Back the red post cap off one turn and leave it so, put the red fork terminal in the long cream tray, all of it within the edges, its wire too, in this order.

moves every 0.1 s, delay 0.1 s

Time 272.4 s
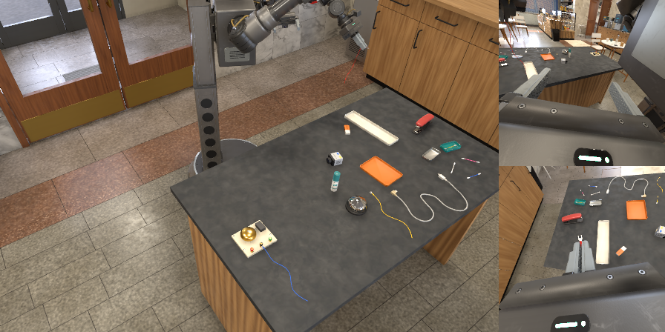C545 R631715657561563452439500421003e568635648 L547724725504513401400509497110e514739844

B526499479
R499499500 B522500482
R499499501 B519500485
B515500487
B511500489
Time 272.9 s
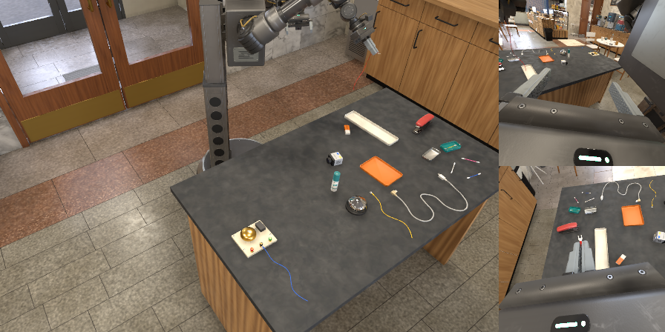C545 R640715646558563448433500426003e576635641 L562724720496513401401509505110e537739841

B507500492
hold
hold
L499500501
hold
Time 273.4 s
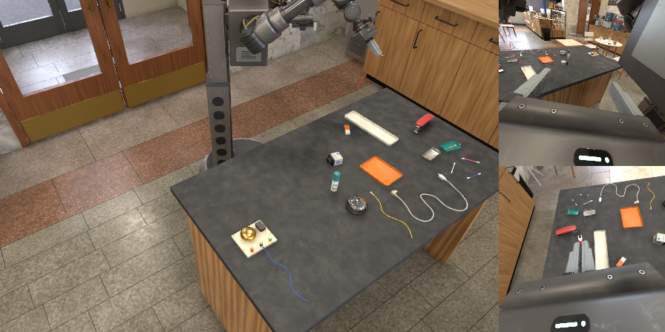C545 R642715643557563446431500427003e579635640 L565724718494513401401509507110e543739840

hold
hold
hold
hold
hold
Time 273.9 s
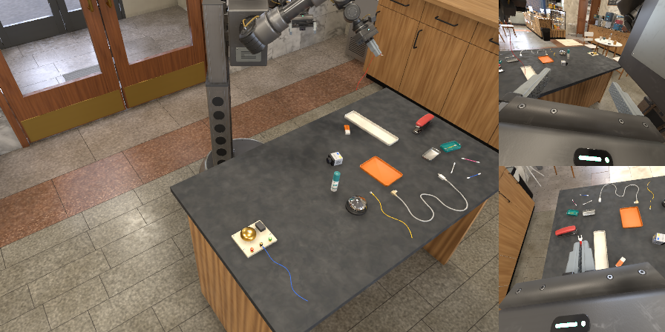C545 R641715643556563446431500428003e578635639 L565724718494513401401509507110e543739840

hold
hold
R500500500 L500500500
hold
R500501499
R499505496e500500500
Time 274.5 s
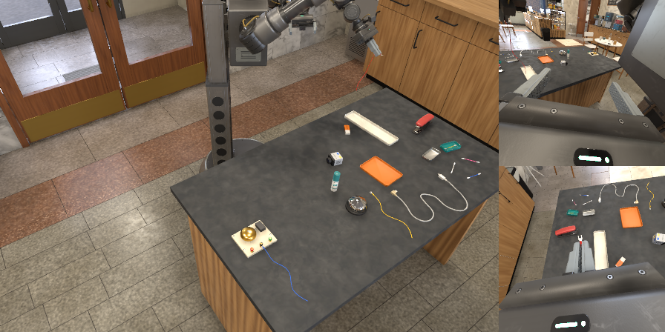C545 R641715643556563446431500428003e578635639 L565724719494513401401509507110e543739840

R498512489500501500500e500500500
R497521479e502503495
R496529471500502500500e507510487
R495534466e511516481
R495536469501503501500
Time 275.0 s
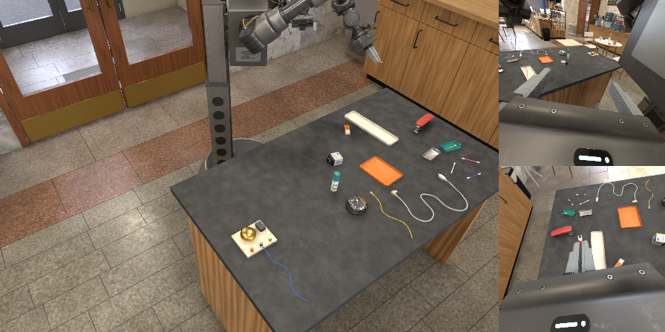C545 R640722636556562445430500428003e579636637 L565724719494513401401509507110e543739840

R496536475
R498536484
R501535490
R505532491499500499500
R511527484
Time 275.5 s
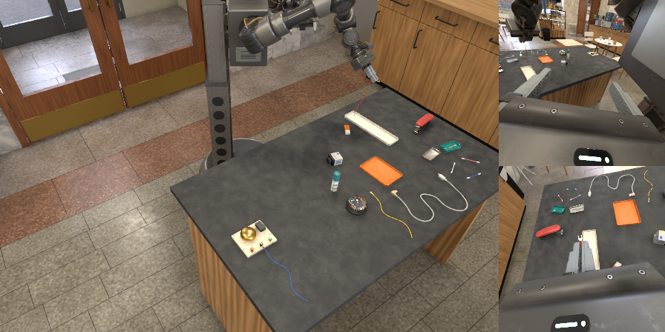C545 R639739625554563444428500430003e586647631 L565724719494513401401509507110e543739840

R517523477499500499500
R521522471e508527473
R522525471e508532469
R522530471e507538465
R521534473501499500500e505542463
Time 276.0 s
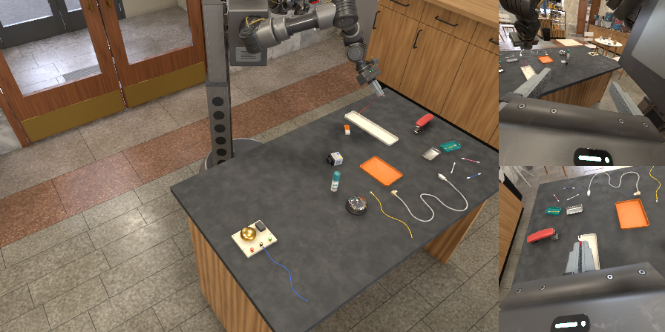C545 R647751615554562443428500431003e591660623 L565724719494513401401509507110e543739840

R519538476502499501500e503548462
R516541478503500502500e500552463
R514544480504500503500e497552466
R512545483505500504500e495551470
R511545486506499505500e495542478
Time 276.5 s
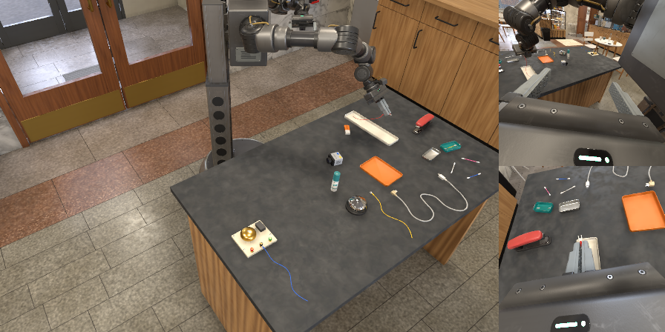C545 R657772602551566446428500431003e591687604 L565724719494513401401509507110e543738840

R509545488507499506500e495535486
R507543491509499507500e494532489
R505538494509500508500e496526494
R503532496509500508500e497522498
R503524499508499507500e499514501
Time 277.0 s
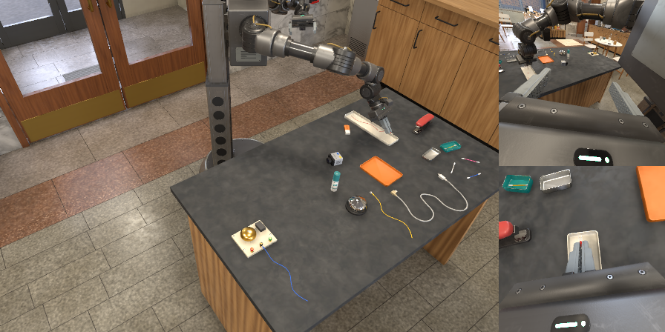C545 R660791597544577453428499431003e590700600 L565724719494513401401509507110e543738840

R501514501507499505500
R500508501504500503500
R500502500502500502500
R500501500
L500500500
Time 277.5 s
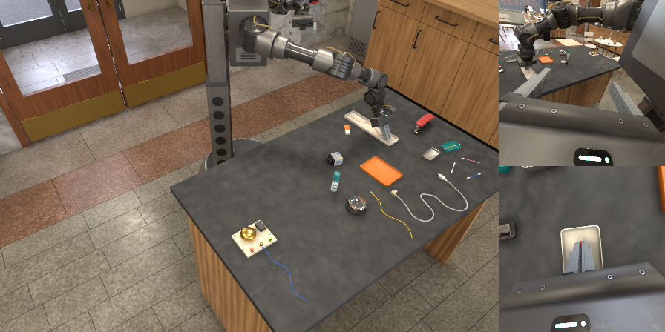C545 R661798597538584461428500430003e589704601 L565724719494513401401509507110e543739840

hold
R500501500500500500513
hold
hold
hold
hold
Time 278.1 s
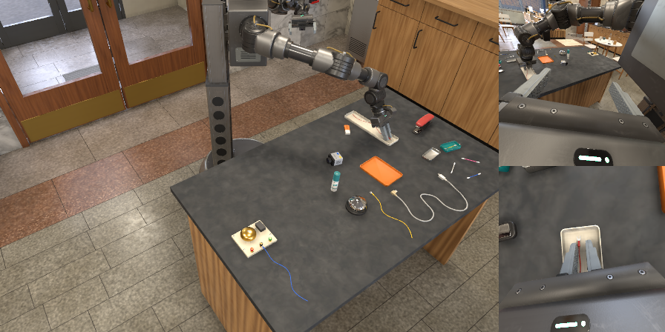C545 R661798597538584461428500430016e589704601 L565724719494513401401509507110e543739840

R499499501
R498496501500500500503
R497489503499500499500
R496481505499500498506
R492474510498500498500
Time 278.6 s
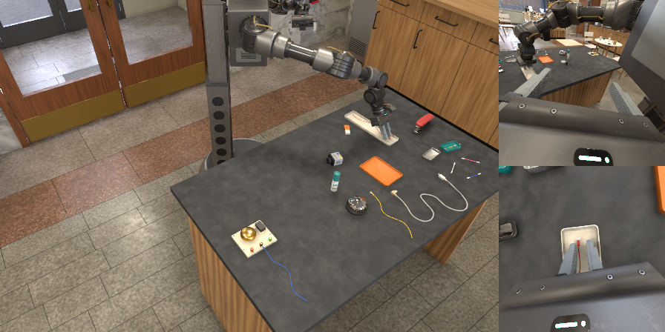C545 R660795598538583460428500430024e589703600 L565724719494513401401509507110e543739840

R487469515498500498509
R482466522497500497500
R478466528496500497513
R474466534496501497500e506476514
R472465539496500497512e511466527
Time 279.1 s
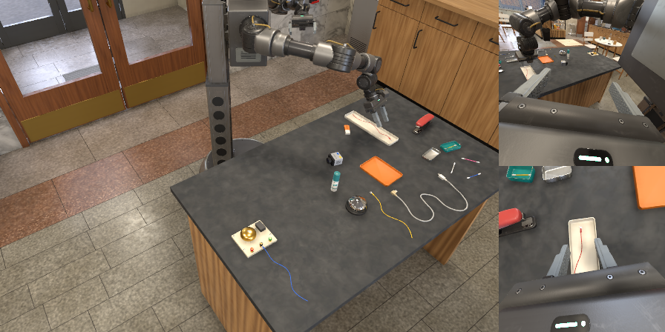C545 R652780607542580457428500430047e589694597 L565724718494513401401509507110e543739840

R470466540496500497500e512457538
R470466541496500497511e511451548
R469466539496501497500e508450557
R470467538496501497508e503449562
R473470534496501497500e498453562
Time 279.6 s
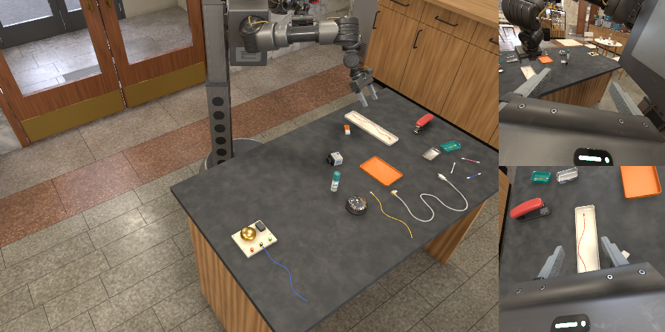C545 R638764626547574453429501430076e593674615 L565724719494513401401509507110e543739840

R477475529497501498500e494460556
R483481521498501499500e492469543
R489487513498501500500e493479531
R494494506
R498498502499500500503
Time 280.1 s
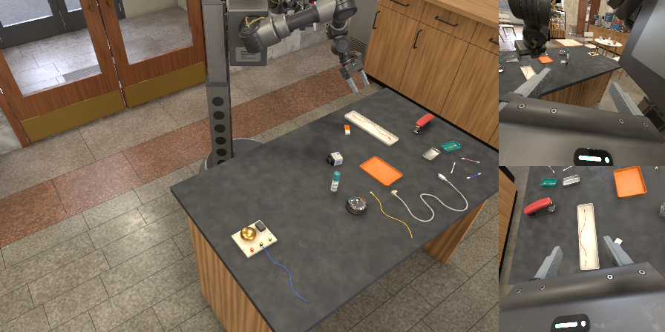C545 R629754637549571449428500431078e591657638 L565724719494513401401509507110e543739840

hold
hold
hold
hold
hold
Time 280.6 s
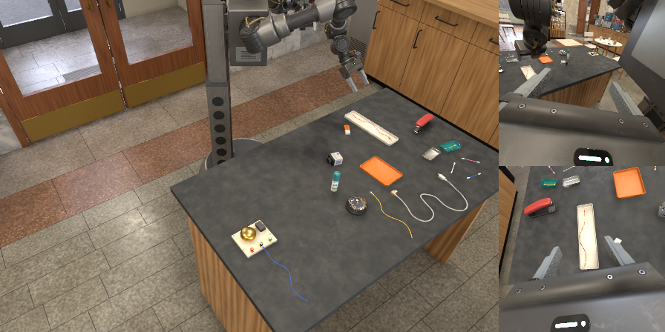C545 R629754638549570449428500430081e591656640 L565724719494513401401509507110e543739840

hold
hold
hold
hold
hold
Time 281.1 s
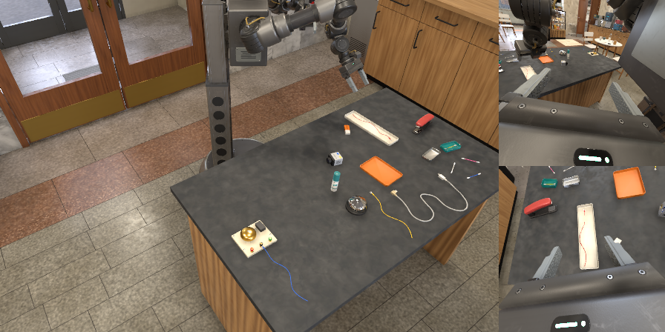C545 R629754638549570449428500430081e591656640 L565724719494513401401509507110e543739840

done
